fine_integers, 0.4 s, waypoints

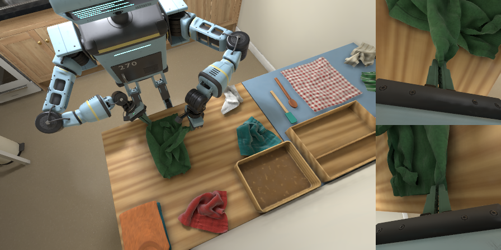R 327 -61 824, 42 42 -80, -1 -88 -47, 4. L 505 139 917, 5 -14 -99, -100 -1 -4, 4. Base. Camera 888 6 1704, -45 13 -88, 37 93 -5
32747,-6110,82394,-26024,1496,-5691,394,50548,13862,91653,21727,-21656,2013,374,0,0,0

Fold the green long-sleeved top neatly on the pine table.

32752,-6104,82397,-26024,1496,-5695,609,50771,17209,89055,21744,-21654,2004,536,18,2,0
